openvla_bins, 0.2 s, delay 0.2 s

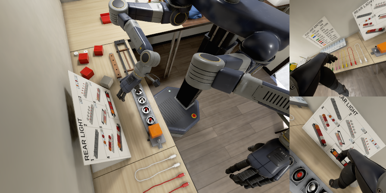R -79 -8 767, -7 45 89, -84 45 -30, 69, tips 15 4 124, 24 89 125, 7 89 125, -10 41 66, -21 39 60. L 311 207 465, -4 49 87, 79 -52 33, 96, tips 15 12 123, 21 -106 124, 4 -106 125, -13 -107 122, -28 -104 102. Base. Camera 792, 4 -49 -87

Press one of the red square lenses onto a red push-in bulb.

103 101 142 128 124 119 184 128 128 128 128 128 128 128 128 128 128 128 128 128 128 128 128 128 128 128 128 128 255 128 128 128 128 128 128 128 128 128 128 128 128 128 128 128 128 128 128
